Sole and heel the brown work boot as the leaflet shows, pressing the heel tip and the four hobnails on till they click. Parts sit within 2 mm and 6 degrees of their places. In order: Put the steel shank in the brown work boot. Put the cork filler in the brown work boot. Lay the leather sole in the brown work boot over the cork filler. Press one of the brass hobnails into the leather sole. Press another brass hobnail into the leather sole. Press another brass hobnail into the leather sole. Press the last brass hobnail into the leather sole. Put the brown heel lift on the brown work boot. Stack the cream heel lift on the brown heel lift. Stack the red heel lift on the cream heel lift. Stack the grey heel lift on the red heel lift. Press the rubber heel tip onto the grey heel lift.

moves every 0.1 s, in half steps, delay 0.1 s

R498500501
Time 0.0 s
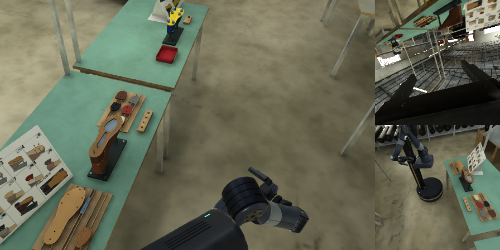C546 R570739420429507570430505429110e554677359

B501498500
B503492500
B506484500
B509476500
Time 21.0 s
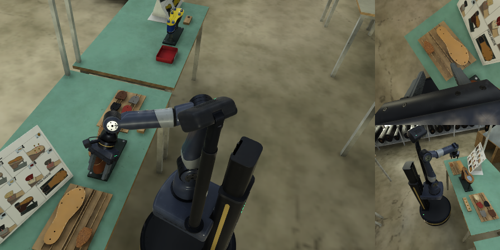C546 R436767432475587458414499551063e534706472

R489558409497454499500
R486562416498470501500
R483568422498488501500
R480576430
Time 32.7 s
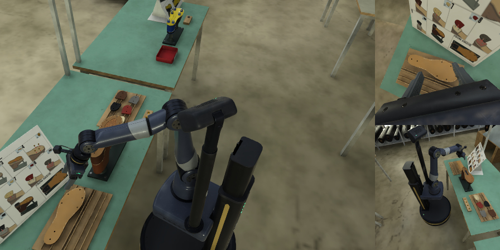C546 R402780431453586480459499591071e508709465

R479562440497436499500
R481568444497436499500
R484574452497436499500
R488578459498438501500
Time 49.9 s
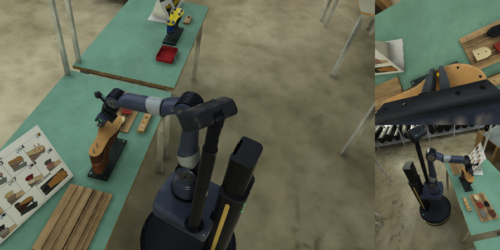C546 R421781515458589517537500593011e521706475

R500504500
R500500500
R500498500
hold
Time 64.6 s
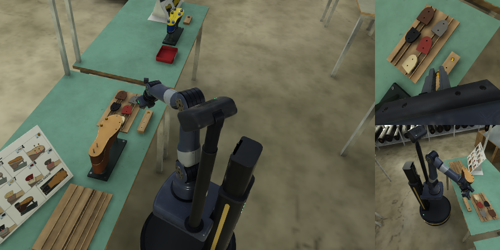C546 R466795568471588537578499563011e524707482

R466432430498478501500
R463440424500478500500
R459448417500478500500
R457458414498476501500
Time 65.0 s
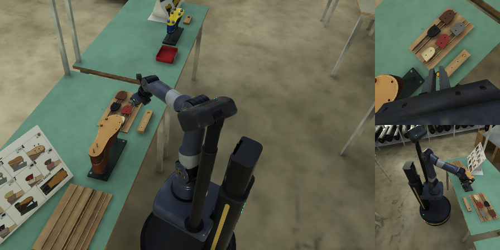C546 R459780552465588532567499575011e531706471

R455468410498476501500
R453476407500478500500
R454486404499478498500
R455498406497478499500
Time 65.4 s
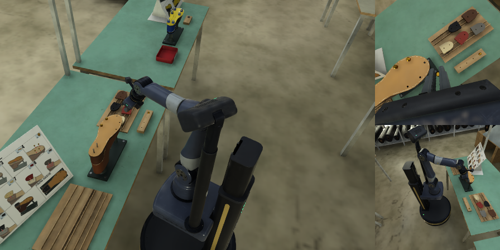C546 R449772533460588526553499585011e537706466

R458510416498480501500
R463518429498484501500
R476520451
R488520475498496501500
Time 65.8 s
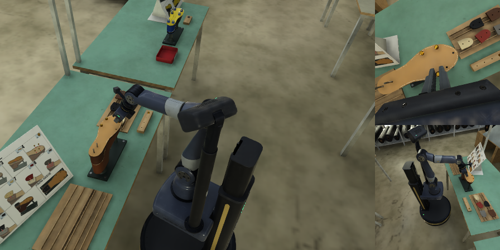C546 R441773514457588520541499591011e540707466

R494512490
R498504497500500500500
hold
hold
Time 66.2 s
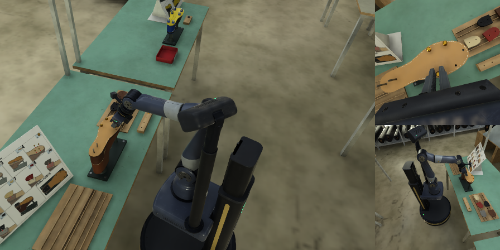C546 R439776511457588519539500592011e540707467

R501508502
R501514502
R501516502
R501514502
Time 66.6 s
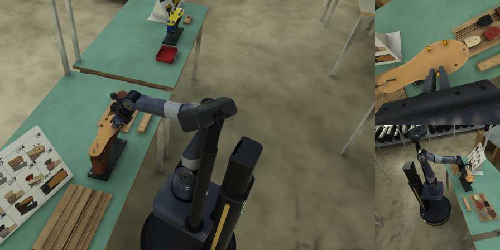C546 R439777511457588519539500592011e540707467

R501516502
R500520500
R500522500
R500522500
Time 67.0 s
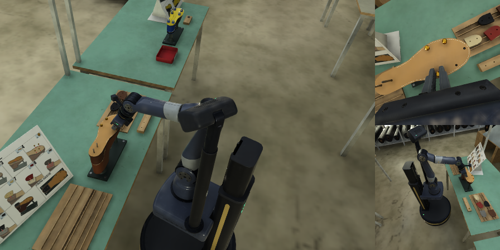C546 R439780511456588519539500592011e539706467

R500514500
R500506500
R500502500
R500498500
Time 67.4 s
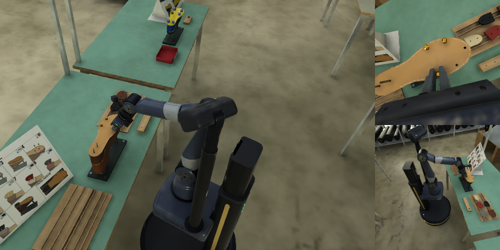C546 R439781511456588519539500592011e539706467

hold
hold
R500498500500500500510
R500500500500500500508
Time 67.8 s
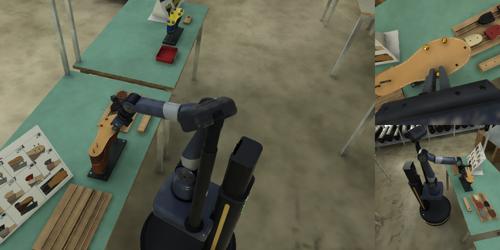C546 R439781511457588519539500592011e539706468

hold
hold
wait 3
R503488501
R503476505
